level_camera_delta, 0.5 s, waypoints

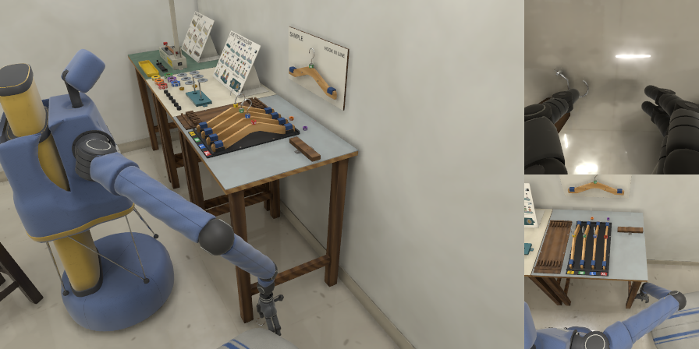R -32 1591 1179, 0 100 -2, 43 -2 -90, 110, tips 0 -67 177, 15 65 178, -15 66 178. Base. Camera 1651, -2 54 84, 100 4 0

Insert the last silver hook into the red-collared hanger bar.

R494531503500500500501t500501500i500501500m500500500 B500501500
